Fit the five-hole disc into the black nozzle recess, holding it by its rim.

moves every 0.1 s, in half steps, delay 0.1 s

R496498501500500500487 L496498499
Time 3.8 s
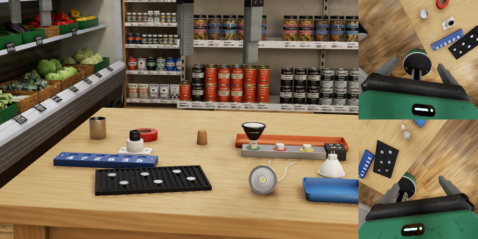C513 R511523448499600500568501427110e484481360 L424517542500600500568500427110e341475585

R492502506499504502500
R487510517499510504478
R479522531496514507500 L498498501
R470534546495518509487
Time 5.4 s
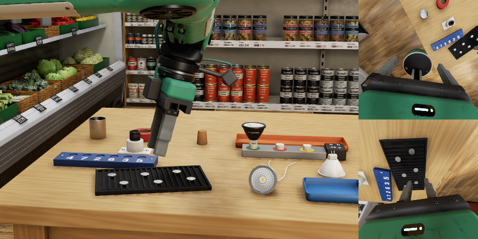C513 R487570486473596494525501403034e494491398 L424517543500600500568500427110e342475585

R492540506497516510500
R495520503498512506500
R496508501499508502500
R498500499
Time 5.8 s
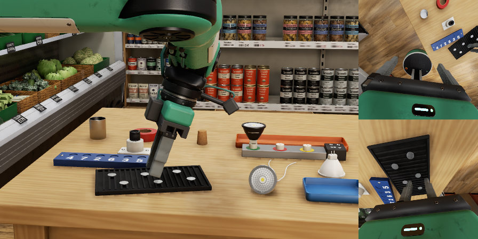C513 R486578487466594496514500401034e494497401 L424517542500600500568500427110e342475585

hold
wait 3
R496496499
hold
hold
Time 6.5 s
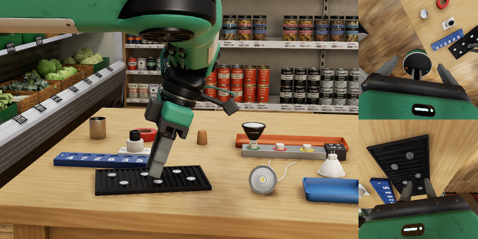C513 R486578487466594496513500401034e494497401 L424517542500600500568500427110e342475585

R498496499500500500488
R498500499
R499504498
R499508496
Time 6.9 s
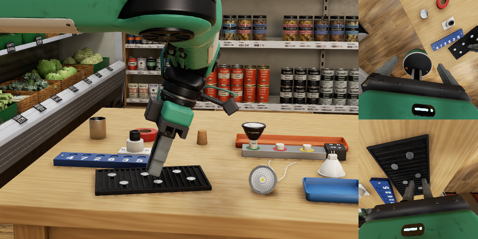C513 R486578487466594496513500401022e494497401 L424517542500600500568500427110e342475585

R501510496
R501510498
R498510499
R498508499
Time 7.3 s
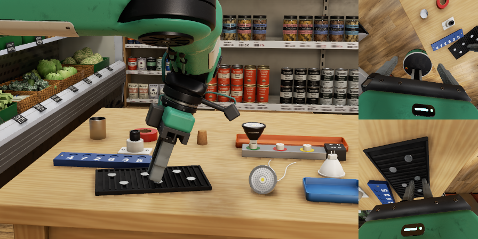C513 R487580487466594496513500401022e494498401 L424517542500600500568500427110e342475585

R498506499
R498502499
R498502499
R498502499
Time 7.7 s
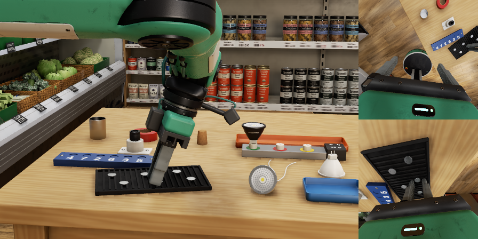C513 R487582487466594496513500401022e494499401 L424517542500600500568500427110e342475585

R498498499
hold
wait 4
R498498499500500500495
hold
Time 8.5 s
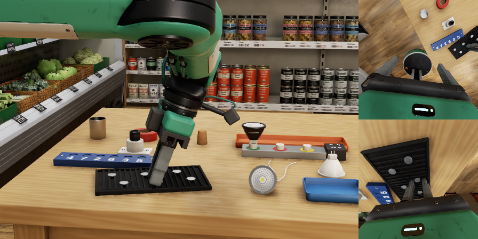C513 R487582487466594496513500401020e494499401 L424517542500600500568500427110e342475585

hold
hold
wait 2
R498498499500500500496
hold
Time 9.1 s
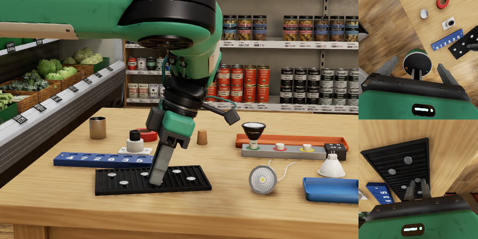C513 R487582487466594496513500401016e494499401 L424517542500600500568500427110e342475585

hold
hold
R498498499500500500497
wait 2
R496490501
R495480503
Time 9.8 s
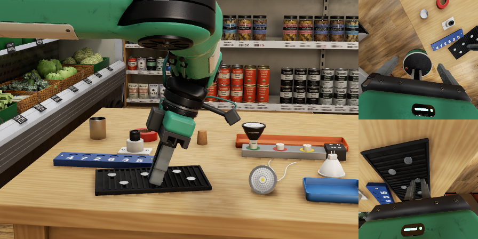C513 R487582487466594496513500401015e494499401 L424517542500600500568500427110e342475585

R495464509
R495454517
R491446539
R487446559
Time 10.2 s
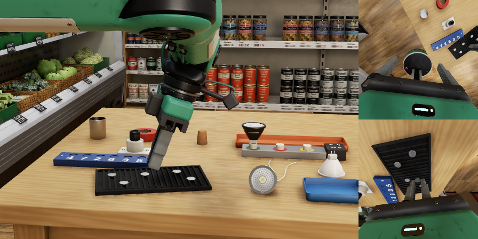C513 R486574490466594496513500401016e494497402 L424517542500600500568500427110e342475585

R484454579
R481466588
R481476596e484492599
R481486596
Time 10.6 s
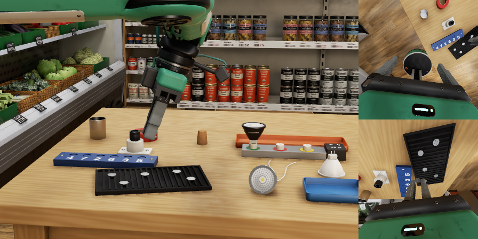C513 R483566507466594495514500401015e493494416 L424517543500600500568500427110e342475585

R480494598
R479502594
R481506586
R485512575
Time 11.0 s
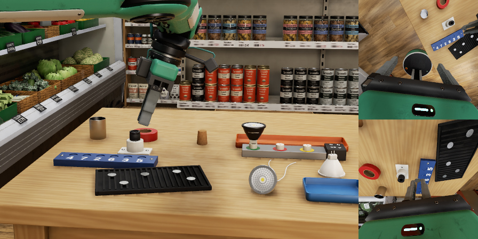C513 R479565529466594495514500401015e486496441 L424517543500600500568500427110e342475585

R488516557
R491514539
R496510522
R497504510
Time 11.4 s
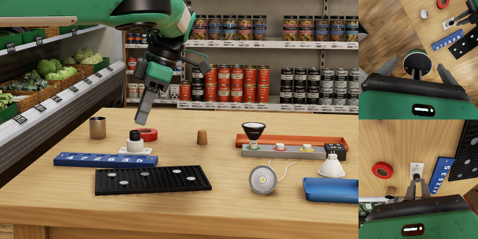C513 R477568539466594495514500401015e482498450 L424517543500600500568500427110e342475585

R498500501
hold
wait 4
R499498496
hold
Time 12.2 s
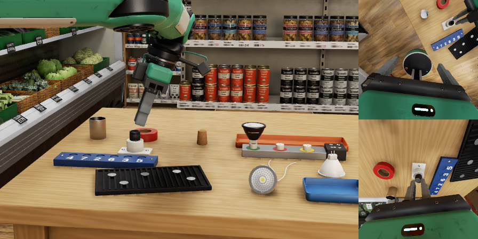C513 R477569540466594496513500401015e481499451 L424517543500600500568500427110e341475585

hold
hold
R492500498
R486502498
R480504496
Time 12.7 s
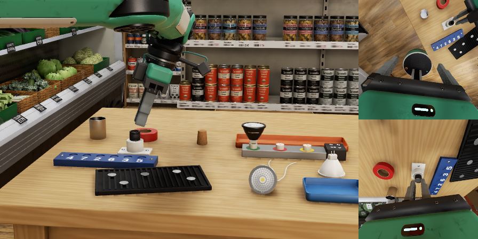C513 R477569539466594496513500401015e481499451 L424517543500600500568500427110e342475585

R481506494
R485508496
R490508497
R494504498
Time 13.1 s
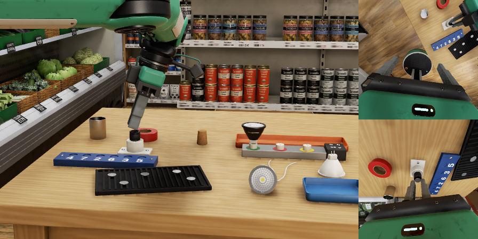C513 R473571539466594496513500401015e481500450 L424517543500600500568500427110e342475585

R497502497
hold
hold
hold
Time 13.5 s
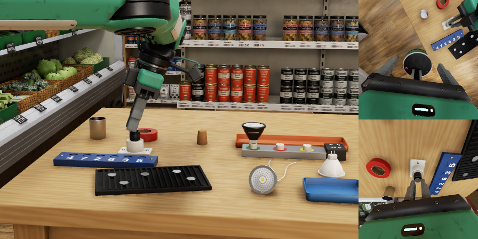C513 R473571539466594496513500401015e482500450 L424517543500600500568500427110e342475585

R499498498500500500506
hold
hold
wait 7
R498490499500500500512
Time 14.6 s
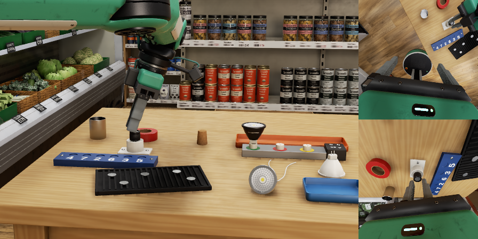C513 R473571539466594496513500401021e482500450 L424517543500600500568500427110e342475585

R498480499500500500524
R501466498
R505452497e499474504 Le504502499
R511438499
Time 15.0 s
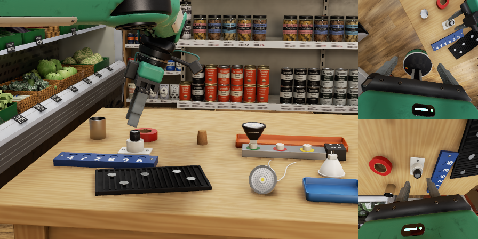C513 R473567539466594495513500401045e482498450 L424517543500600500568500427110e342475585

R516430501
R518436501
R518444501
R515460500
